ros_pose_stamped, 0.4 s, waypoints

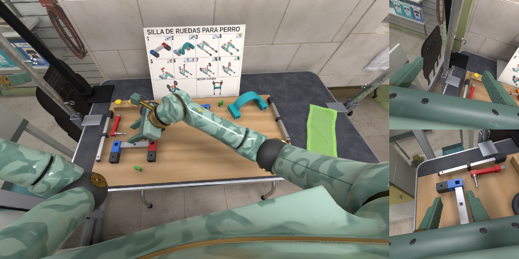R 453 126 122, 14 77 -63, 98 -17 1, 46. L 513 364 342, 87 5 -50, 3 -100 -5, 110. Base. Head -13 57. Camera 131 -15 589, 52 -12 -84, -22 -97 0
right_pose: {position: {x: 0.4525, y: 0.1256, z: 0.1225}, orientation: {x: -0.690, y: -0.580, z: -0.333, w: 0.276}}
right_gripper: {position: 0.0459}
left_pose: {position: {x: 0.5130, y: 0.3641, z: 0.3425}, orientation: {x: -0.866, y: -0.002, z: -0.500, w: 0.030}}
left_gripper: {position: 0.1100}
base: {forward: 0.0000, left: 0.0000, turn_left: 0.000}
head: {pan: -0.225, tilt: 1.002}

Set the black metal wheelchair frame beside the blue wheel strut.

right_pose: {position: {x: 0.4646, y: 0.1394, z: 0.0381}, orientation: {x: -0.697, y: -0.577, z: -0.327, w: 0.272}}
left_pose: {position: {x: 0.5130, y: 0.3640, z: 0.3427}, orientation: {x: -0.865, y: -0.002, z: -0.500, w: 0.030}}
